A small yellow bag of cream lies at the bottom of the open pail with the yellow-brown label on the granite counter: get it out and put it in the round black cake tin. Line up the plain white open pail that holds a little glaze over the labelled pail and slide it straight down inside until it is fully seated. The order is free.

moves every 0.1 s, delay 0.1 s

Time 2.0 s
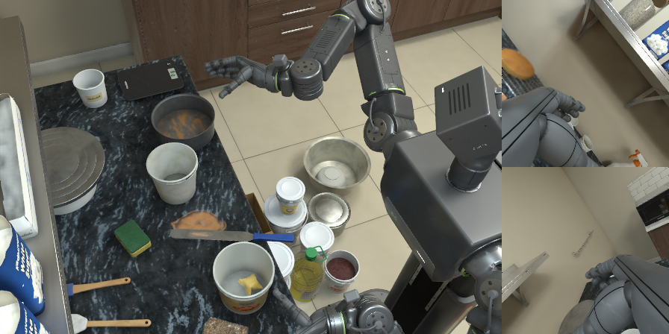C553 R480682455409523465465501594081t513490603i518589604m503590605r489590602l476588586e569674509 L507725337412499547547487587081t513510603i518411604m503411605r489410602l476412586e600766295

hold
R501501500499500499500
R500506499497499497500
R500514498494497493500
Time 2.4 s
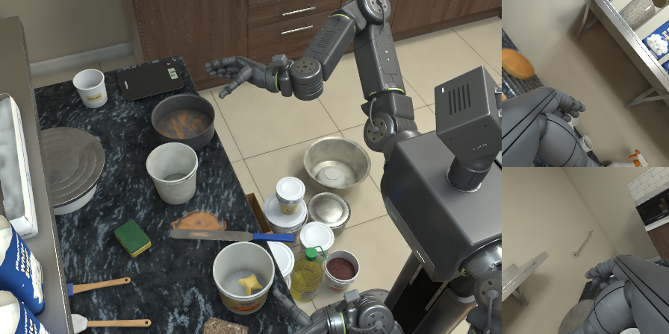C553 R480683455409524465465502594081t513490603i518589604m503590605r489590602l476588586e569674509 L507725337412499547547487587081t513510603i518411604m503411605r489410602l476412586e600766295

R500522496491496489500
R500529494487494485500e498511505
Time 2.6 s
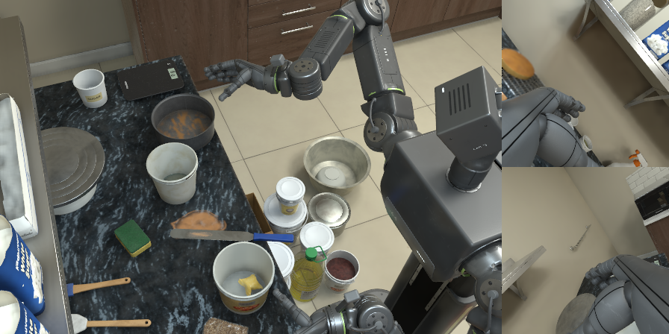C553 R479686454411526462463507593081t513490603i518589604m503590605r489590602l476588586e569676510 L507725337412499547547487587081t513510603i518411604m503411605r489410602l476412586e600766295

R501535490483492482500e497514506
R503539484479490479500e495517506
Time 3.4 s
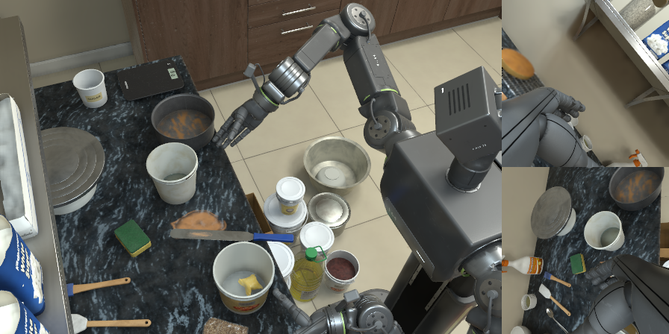C553 R485711434447526420466580549081t513490603i518589604m503590605r489590602l476588586e564690514 L507725337412500547547487587081t513510603i518411604m503411605r489410602l476412586e600766295

R519489442447485471500
R514475446444488470500
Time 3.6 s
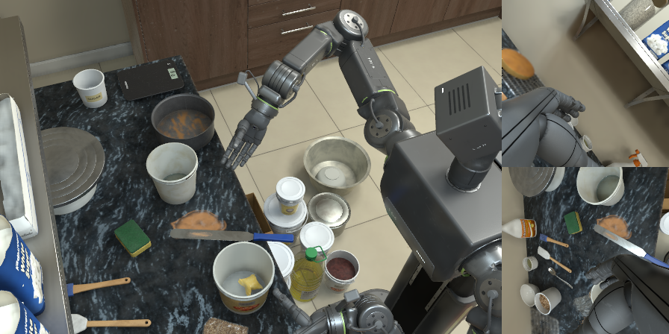C553 R489711423458508409478596519081t513490603i518589604m503590605r489590602l476588586e561695515 L507725337412499547547487587081t513510603i518411604m503411605r489410602l476412586e600766295

R506465453443492469500
R495460461444496467500
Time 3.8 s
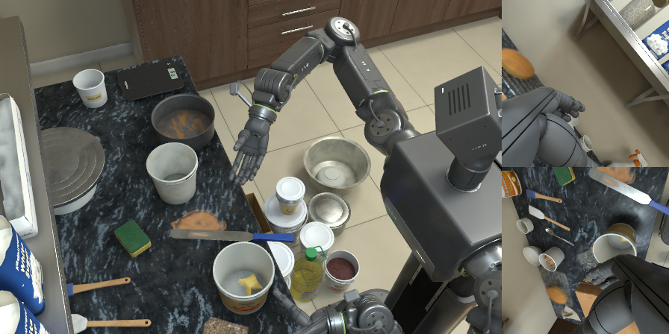C553 R491706414464484408497599484081t513490603i518589604m503590605r489590602l476588586e556700514 L507725337412500547547487587081t513510603i518411604m503411605r489410602l476412586e600766295

R483460468446500464500
R472467474450504460500e463524482 Le501500500
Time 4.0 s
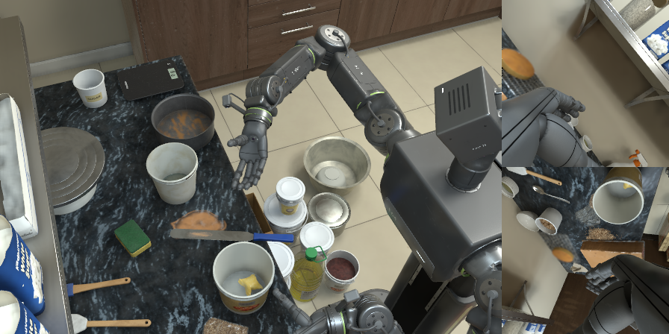C553 R490698407460462417517586452081t513490603i518589604m503590605r489590602l476588586e551705513 L507725337412499547547487587081t513510603i518411604m503411605r489410602l476412586e600766295

R462479477456508456500e462517480
R455494477465511453500e462510477
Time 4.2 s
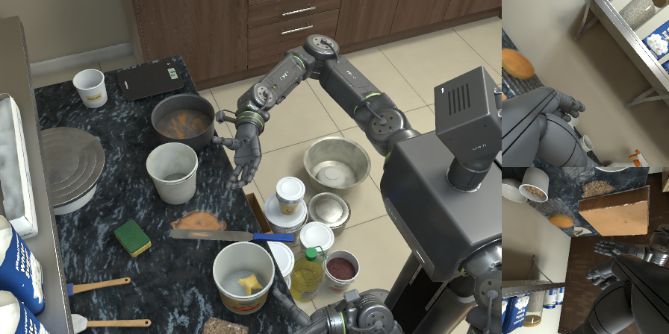C553 R484691404447450432535561428081t513490603i518589604m503590605r489590602l476588586e545710510 L507725337412500547547487587081t513510603i518411604m503411605r489410602l476412586e600766295

R453513474474513449500e463506473
R457531471482513447500e464500472
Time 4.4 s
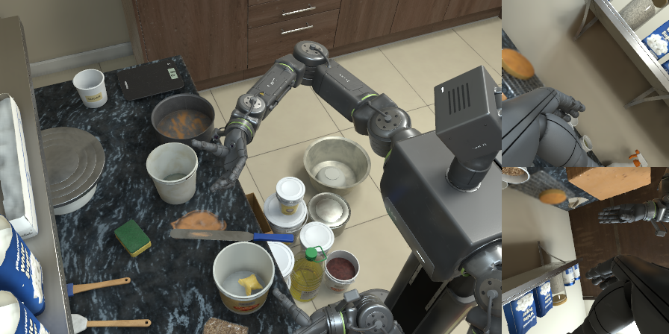C553 R472692399424460449544526414081t513490603i518589604m503590605r489590602l476588586e535713503 L507725337412499547547487587081t513510603i518411604m503411605r489410602l476412586e600766295

R465547468491513447500e466497471
R477560466501511447500e467493469
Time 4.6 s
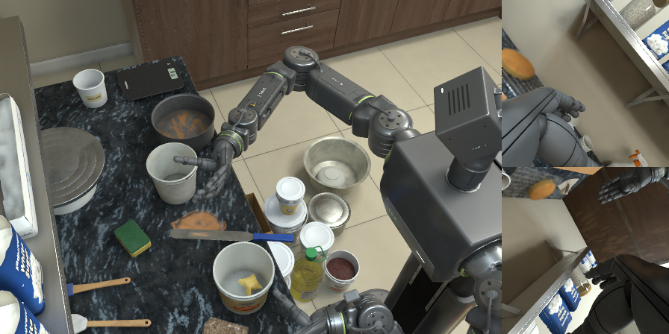C553 R464700394411484457542504410081t513490603i518589604m503590605r489590602l476588586e529713498 L507725337412499547547487587081t513510603i518411604m503411605r489410602l476412586e600766295

R491570466509509447500
R506573469515506449500
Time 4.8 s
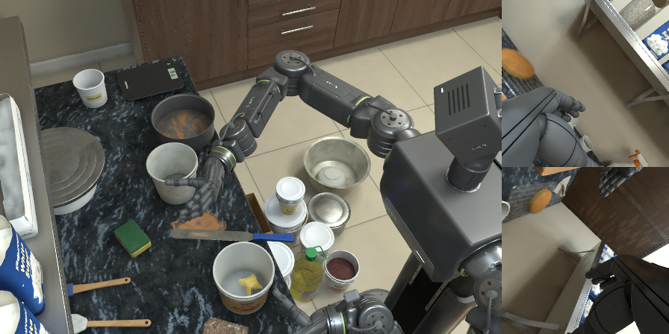C553 R461713388408515463537494407081t513490603i518589604m503590605r489590602l476588586e523711493 L507725337412499547547487587081t513510603i518411604m503411605r489410602l476412586e600766295

R519572474519504452500
R530566481523502455500e479480469
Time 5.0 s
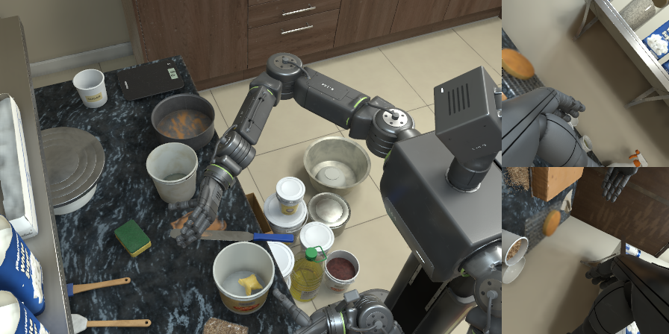C553 R463728383417545469532494406081t513490603i518589604m503590605r489590602l476588586e519708487 L507725337412499547547487587081t513510603i518411604m503411605r489410602l476412586e600766295

R538559488525501458500e482477470
R543549496525499461500e485476471
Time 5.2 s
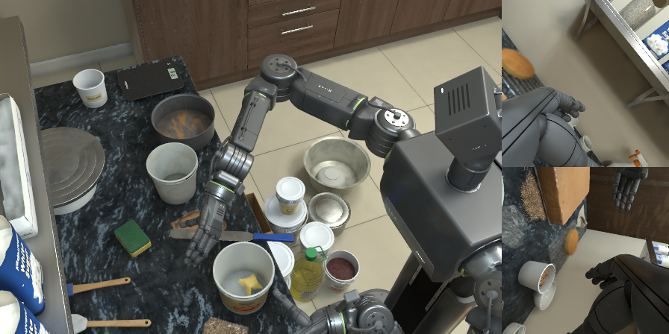C553 R470740381432569478531500405081t513490603i518589604m503590605r489590602l476588586e516705482 L507725337412499547547487587081t513510603i518411604m503411605r489410602l476412586e600766295

R545539502524499464500e488477473
R546529506523498467500e491478476
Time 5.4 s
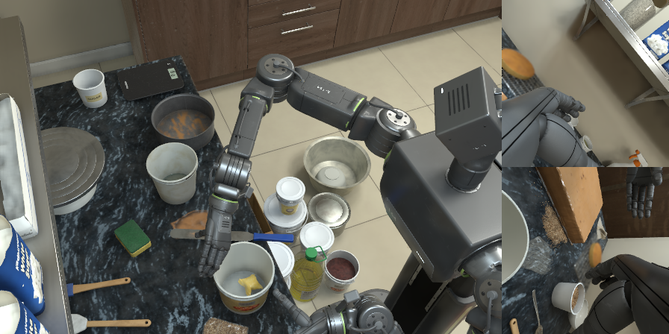C553 R478748381449585489533507406081t513490603i518589604m503590605r489590602l476588586e514700477 L507725337412499547547487587081t513510603i518411604m503411605r489410602l476412586e600766295

R543520509521498471500e493479477
R539513511519497474500e495481480
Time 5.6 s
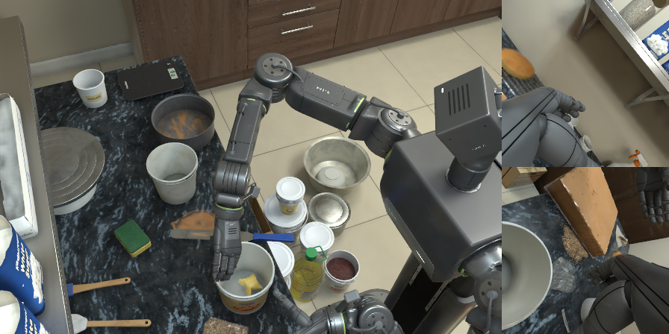C553 R486753383466594501536514408081t513490603i518589604m503590605r489590602l476588586e512697473 L507725337412499547547487587081t513510603i518411604m503411605r489410602l476412586e600766295

R534507511516498477500e496482481
R529502510514498481500e497485483
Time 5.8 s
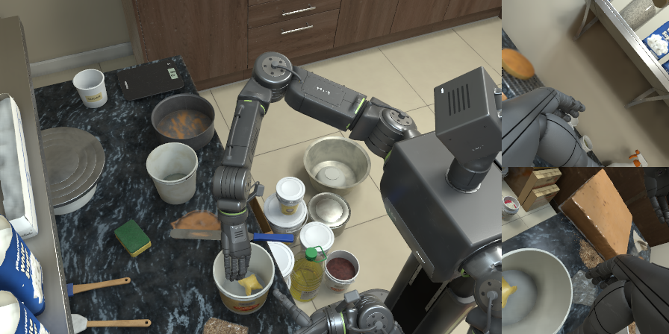C553 R491755385476597509539517409081t513490603i518589604m503590605r489590602l476588586e512695472 L507725337412499547547487587081t513510603i518411604m503411605r489410602l476412586e600766295

R524499508511499484500e498488486
R519498506508499488500e499490489
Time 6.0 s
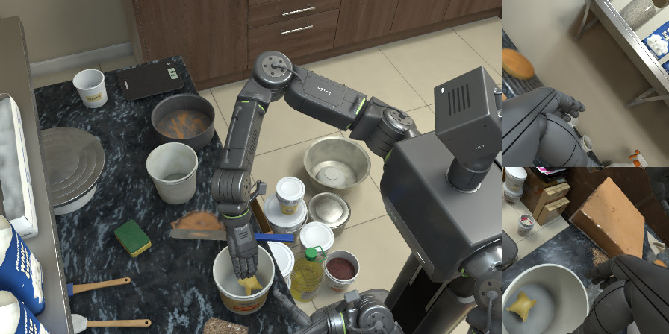C553 R497755387487598517542520412081t513490603i518589604m503590605r489590602l476588586e512692469 L507725337412499547547487587081t513510603i518411604m503411605r489410602l476412586e600766295

R513498505506499491500
R508499503
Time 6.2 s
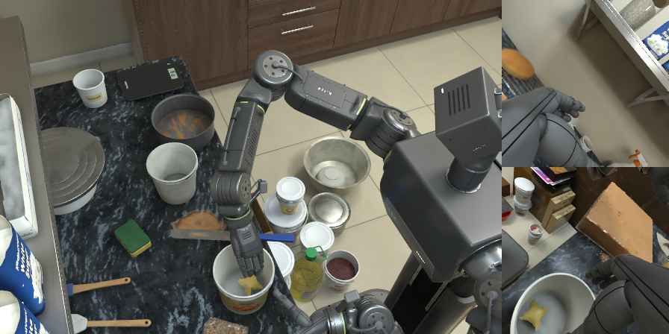C553 R500755388494598521544522413081t513490603i518589604m503590605r489590602l476588586e511690467 L507725337412499547547487587081t513510603i518411604m503411605r489410602l476412586e600766295

hold
hold
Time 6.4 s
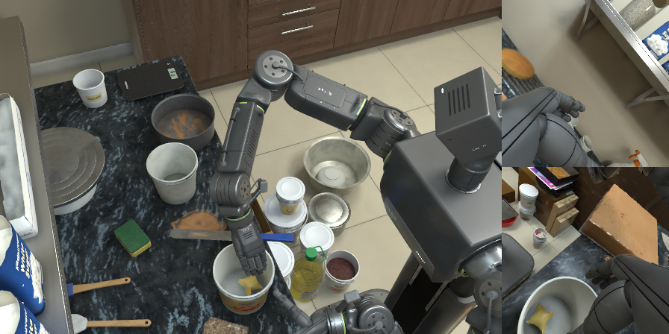C553 R501755389497597523545522413081t513490603i518589604m503590605r489590602l476588586e511689466 L507725337412499547547487587081t513510603i518411604m503411605r489410602l476412586e600766295

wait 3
R502499500
hold
hold
R500511502500499500500t500501500i500499500m500499500r500499500l500499500
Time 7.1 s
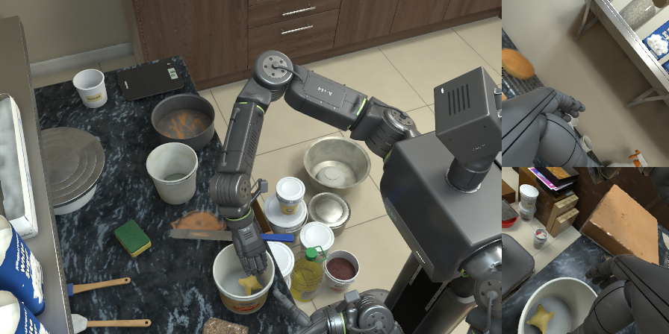C553 R501755389497597523545522413081t513490603i518589604m503590605r489590602l476588586e511689466 L507725337412499547547487587081t513510603i518411604m503411605r489410602l476412586e600766295

R498524503500497500500t500506501i500494501m500493500r500493500l500495503
R496537504500496499500t500512501i500489501m500488500r500488500l500492504e493518494
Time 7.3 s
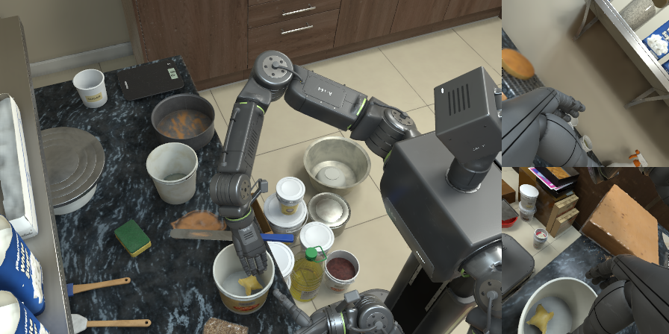C553 R501757389497597523546522414081t513491604i518588605m503589605r490589602l477587586e511691466 L507725337412499547547487587081t513510603i518411604m503411605r489410602l476412586e600766295

R495543504500495499500t500513501i500487501m500488500r500488500e493520493
R497545504t500505500i500495500m500495500r500495500l501492503e493521492
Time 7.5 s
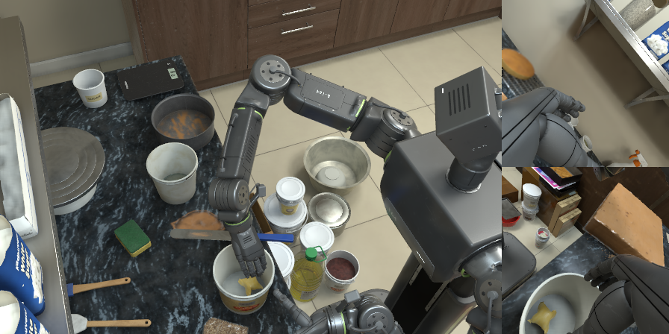C553 R500764390497597523548522415069t513499605i518580605m503580605r490580602l476582589e509694465 L507725337412499547547487587081t513510603i518411604m503411605r489410602l476412586e600766295

R500543503t500504500i500496500m500495500r500496500l500498501e494521493
R502542503t500509500i500496500m500497500r500497500l500497501e495521494
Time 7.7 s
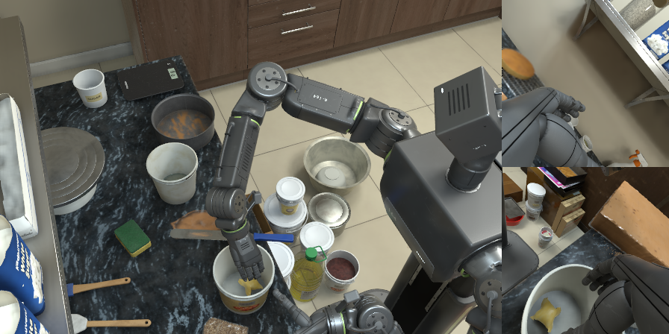C553 R499772390497597523550522416061t513502605i518576606m503577605r490577602l477577591e508698463 L507725337412499547547487587081t513510603i518411604m503411605r489410602l476412586e600766295

R503541502t500502500i500499500m500498500r500498500e495522492
R503541502t500510500i500496500m500497500r500499500e496520493
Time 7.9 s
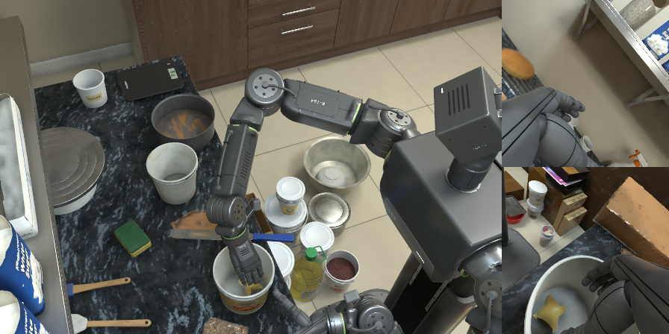C553 R500778391497597523550522416056t513505605i518574606m503575605r490575602l477577591e508700463 L507725337412499547547487587081t513510603i518411604m503411605r489410602l476412586e600766295

R503541502t500497500i500501500m500499500
R503538502i500501500
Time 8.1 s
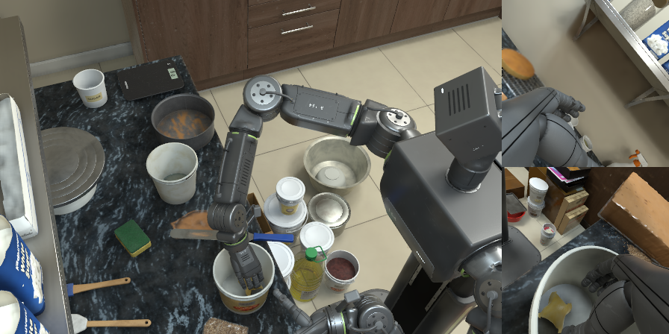C553 R500785391497597523550522416052t513508605i518573606m503574605r490575602l477576591e507704461 L507725337412499547547487587081t513510603i518411604m503411605r489410602l476412586e600766295

R503533502
R502528501
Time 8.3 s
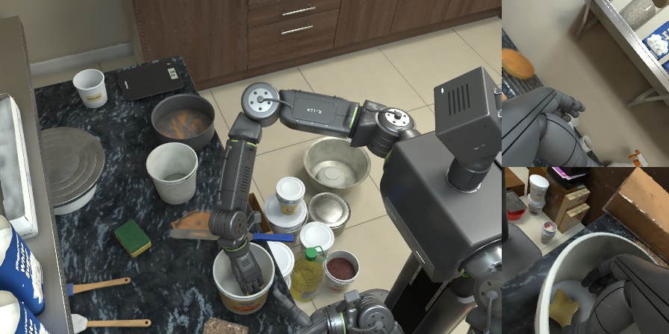C553 R500792391497597523550522416053t513507605i518573606m503573605r490574602l477576591e506708460 L507725337412499547547487587081t513510603i518411604m503411605r489410602l476412586e600766295

R502524501
R502521501
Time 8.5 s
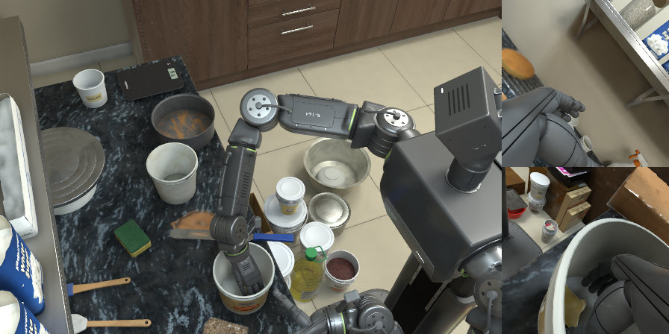C553 R500798391497597523550522416056t513505605i518574606m503573605r490574602l477576591e506711459 L507725337412499547547487587081t513510603i518411604m503411605r489410602l476412586e600766295

R502517501e499509494
R501510500
